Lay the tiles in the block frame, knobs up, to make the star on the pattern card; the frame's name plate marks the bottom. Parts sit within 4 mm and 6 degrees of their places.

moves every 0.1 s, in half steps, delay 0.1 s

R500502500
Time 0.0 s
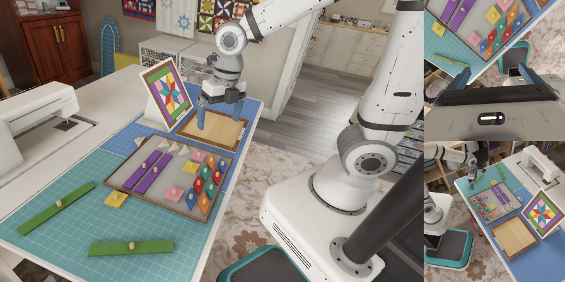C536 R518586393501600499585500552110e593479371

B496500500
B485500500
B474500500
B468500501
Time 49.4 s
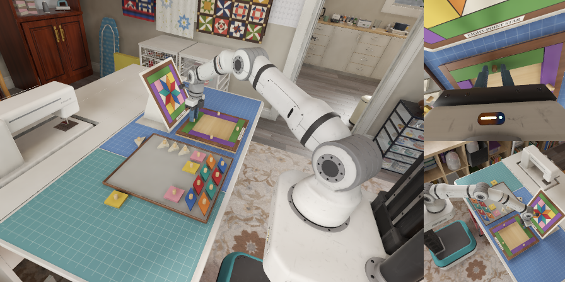C536 R497657506500600500549500587027e539555436

R497492495
R495494485
R487496466
R477500447
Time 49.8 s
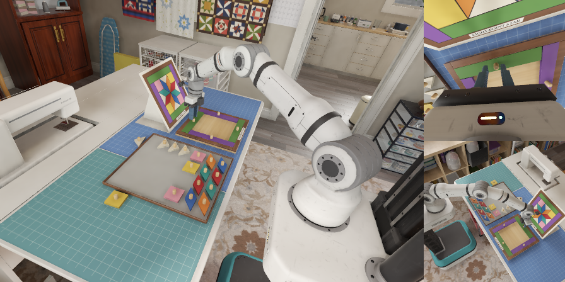C536 R496653505500600500549500587027e539551435

R468504426
R463506414
R460506405
R459508403
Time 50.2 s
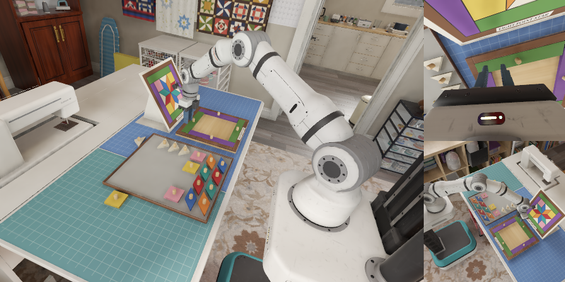C536 R490651490500600500549500587027e535541428

R459508403
R459508403
R459510403499500502500
R459510403
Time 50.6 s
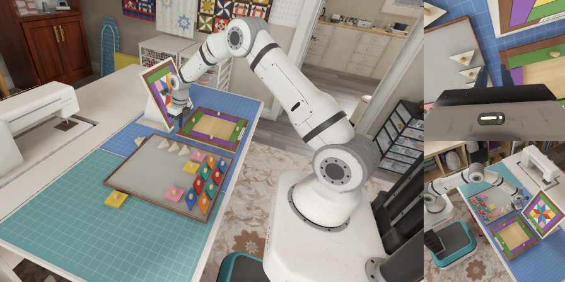C536 R481650469500600500549500587027e529532417

R459510403
R458510401
R458512401
R459512403
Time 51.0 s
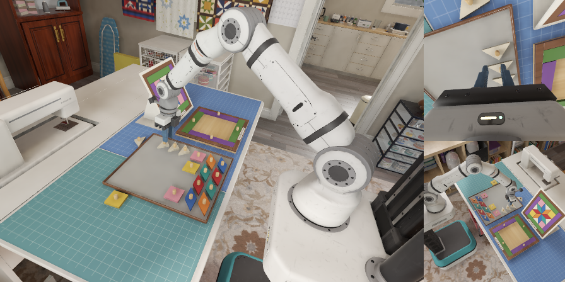C536 R472650448500600500549500587027e523526406

R458512404
R458512404
R459512403
R459512403
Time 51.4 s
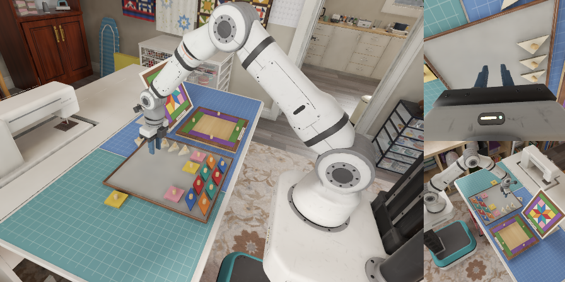C536 R463650427500600500549500587027e517523395

R459514403
R459516403
R459516403
R459516403
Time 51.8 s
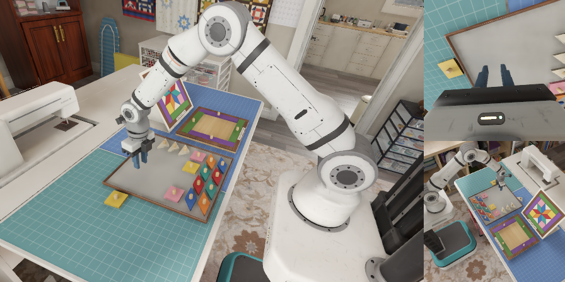C536 R454650406500600500549500587027e512523383

R461516404
R463518411
R467522427
R477526447
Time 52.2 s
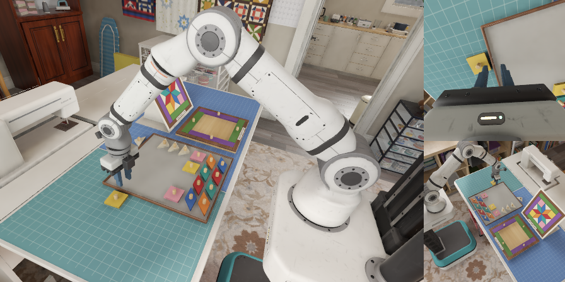C536 R445651385500600500549500587027e507525371

R487524468
R495522485
hold
hold
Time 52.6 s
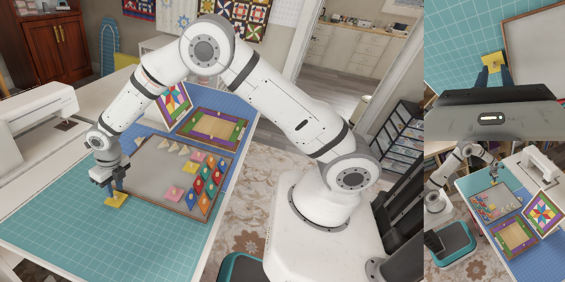C536 R442654377500600500549500587027e504528367

hold
R501520498
R501532498
R500538500
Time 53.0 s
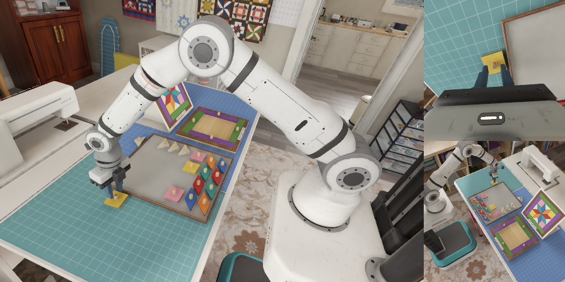C536 R442656377500600500549500587027e504528367

R502536501500500500472
R502528501
R500522500
hold
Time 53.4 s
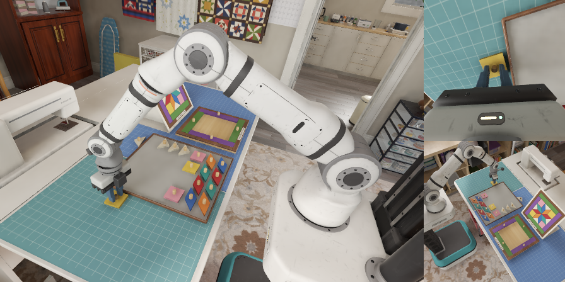C536 R442660377500600500549500587017e502532367

hold
hold
R500494500
R502476501
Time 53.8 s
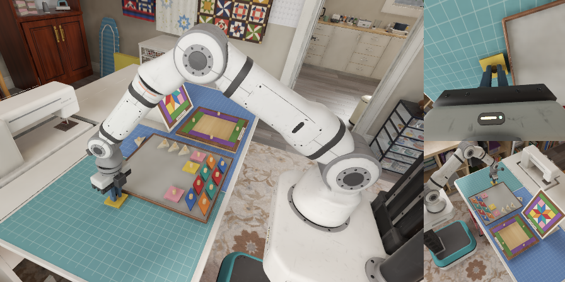C536 R442660377500600500549500587011e502532367

R505462504
R508458509
R514470527
R524484546
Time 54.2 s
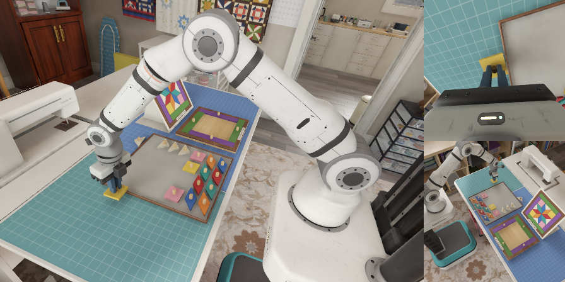C536 R443650379500600500549500587011e506525367

R534496568
R542502583500502500500
R546506591
R547508593
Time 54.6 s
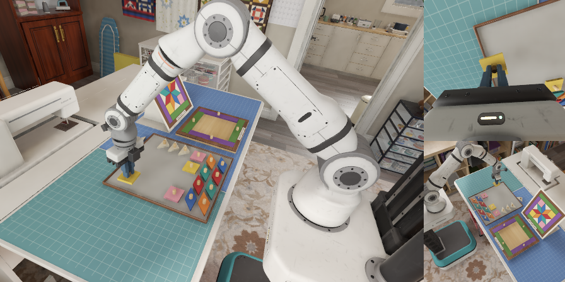C536 R451647394500600500549500587011e510521375

R546510594
R547508595
R547508595501502498500
R547508593
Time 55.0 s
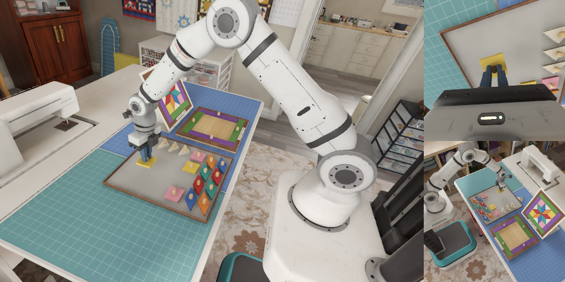C536 R461646415500600499550501587011e516519386

R547510593
R546510594502502501500
R546510594
R547510593
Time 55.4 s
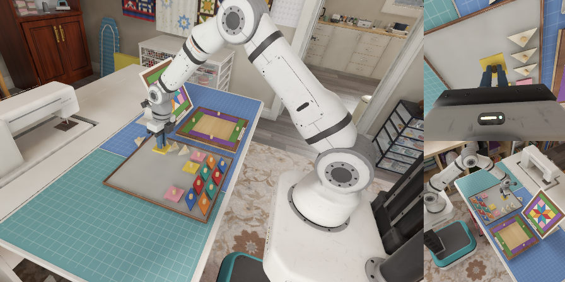C536 R471646435499600500551500586011e522519397

R547512593
R547512593501502498500
R547512593
R546512594
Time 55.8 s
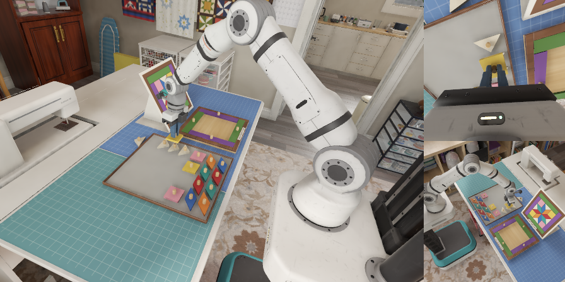C536 R481646455500600500552500586011e528522408

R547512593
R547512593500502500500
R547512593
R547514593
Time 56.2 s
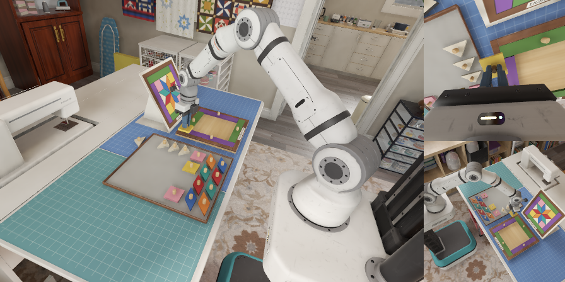C536 R491646475500600499552501585011e535527419

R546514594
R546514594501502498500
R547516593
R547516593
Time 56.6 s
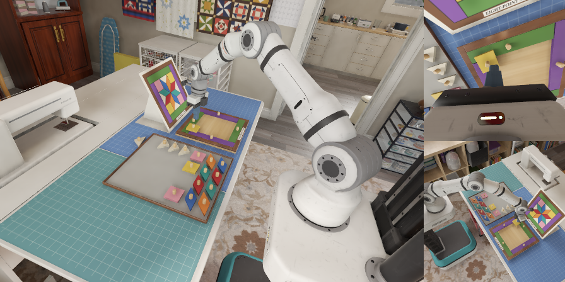C536 R501647496500600499553500585000e541535429

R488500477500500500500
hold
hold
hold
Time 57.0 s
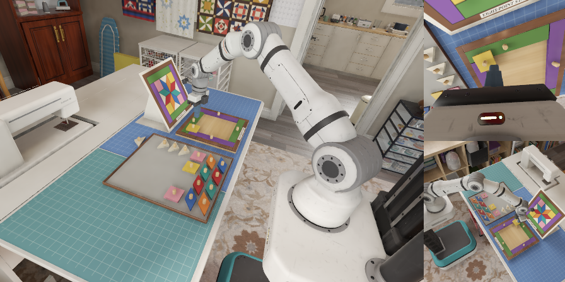C536 R501645494500600500553500585000e542536430

hold
R495506490502502501528
R493504486502508501500
R491508479500516500500
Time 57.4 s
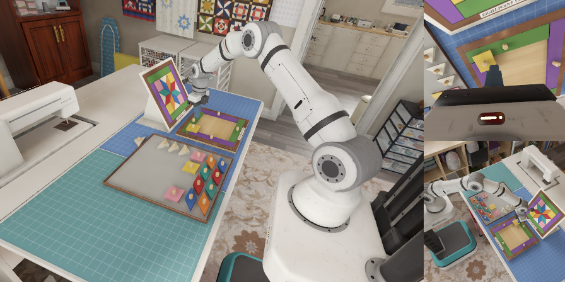C536 R501645495500600500554500584003e542535429

R486510470500520500500
R485512474500516500500
R492512485500510500500
R498512493
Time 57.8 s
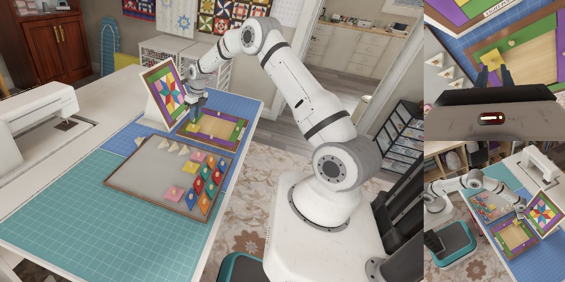C536 R498645490500600500564500577028e540532427

hold
hold
hold
R498520499
R498530499
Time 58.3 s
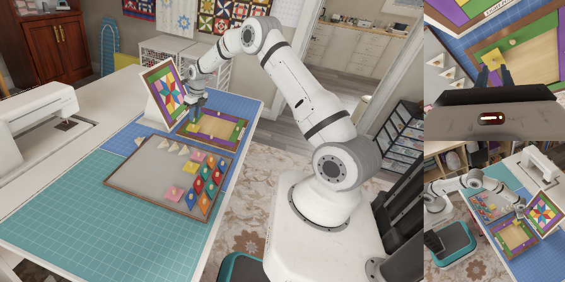C536 R498645489500600500565500576028e540532426

R498534499
R500534497
R500534497
R500534500500502500492
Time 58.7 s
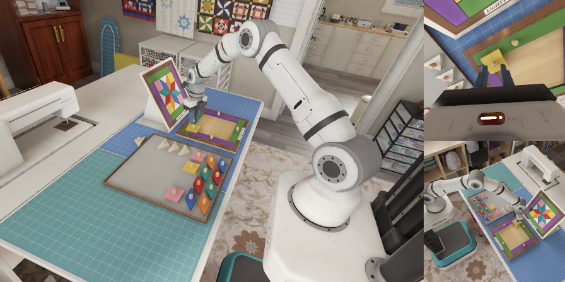C536 R498649488500600500565500576028e539534427

R500532500
R500528500
hold
hold
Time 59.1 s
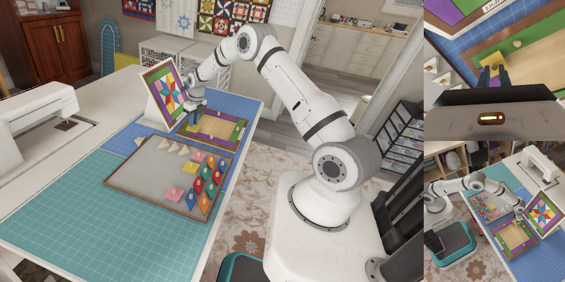C536 R498653488500600500565500576020e538537428

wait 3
R500514500
hold
R500516500
R500516500
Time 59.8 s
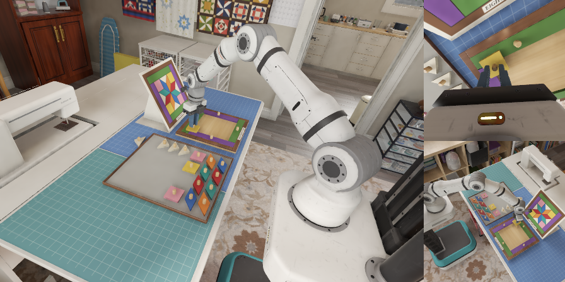C536 R498654488500600500565500576020e538537428

R500516500
R500516500
R500516500
R500516500
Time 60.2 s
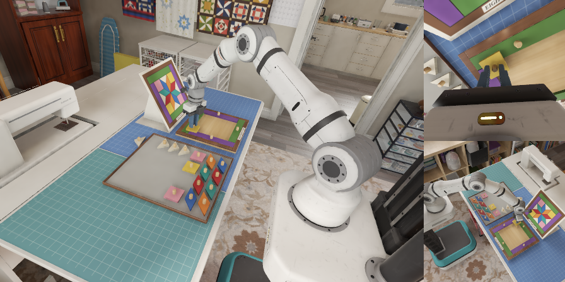C536 R498655488500600500565500576020e538538428

R500516500
R500516500
R500516500
R501516498
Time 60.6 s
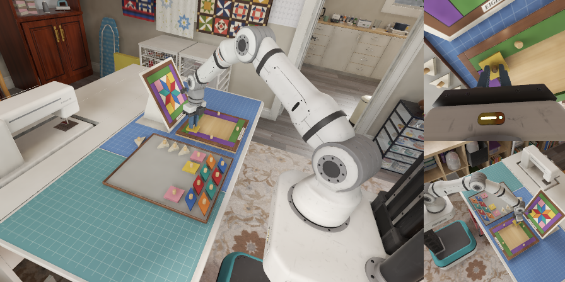C536 R497656489500600500565500576020e538539429

R501516498
R500516500
R500516500
R500518500
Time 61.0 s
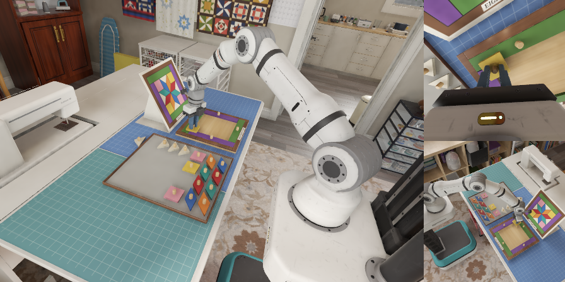C536 R498657488500600500565500576020e538539429

hold
hold
R500516500
hold
hold
R500504503
R500506503500498500480
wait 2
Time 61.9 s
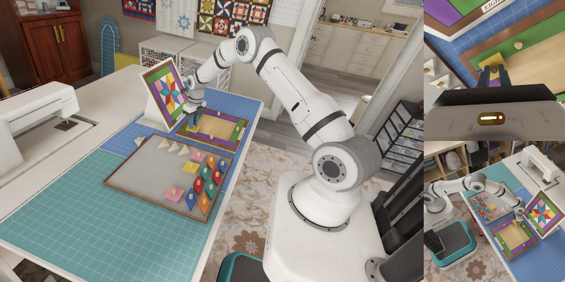C536 R498656489500600500565500576017e538539429

hold
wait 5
R500508500
R500504500
R500500500
